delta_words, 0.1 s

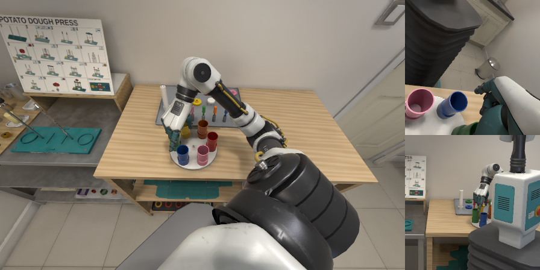R -59 434 323, 0 100 0, -51 0 -86, 71, tips 15 -12 123, 16 104 124, 6 43 75, -10 40 66, -21 40 59. Base. Head -44 50. Camera 556, 3 79 61, 100 -4 0

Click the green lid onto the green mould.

R up 1 away 2 tipaway 0 close 2t500504500i499498500m500500499r500500500l500500499 B500500500
